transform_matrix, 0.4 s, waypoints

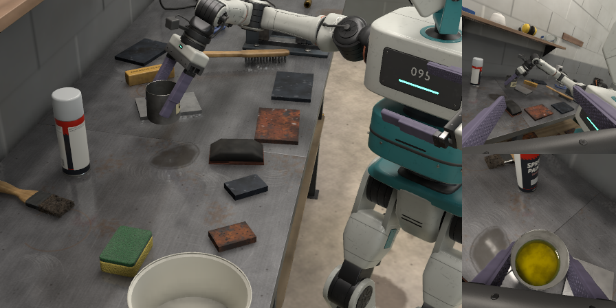R 485 -505 1057, 53 -19 -83, -34 -94 0, 80. L 389 100 1267, -14 -99 -7, -91 10 41, 128. Camera 1451 605 1838, -63 -57 -53, -67 74 1
right matrix: 0.778 -0.343 0.526 0.485 -0.286 -0.939 -0.189 -0.505 0.559 -0.003 -0.829 1.057; gripper: 0.080
left matrix: 0.393 -0.908 -0.143 0.389 -0.121 0.103 -0.987 0.100 0.912 0.405 -0.070 1.267; gripper: 0.128

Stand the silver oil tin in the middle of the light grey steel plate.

right matrix: 0.713 -0.506 0.485 0.423 -0.421 -0.862 -0.281 -0.564 0.560 -0.004 -0.828 1.061; gripper: 0.074
left matrix: 0.393 -0.909 -0.143 0.389 -0.121 0.103 -0.987 0.100 0.912 0.405 -0.070 1.266
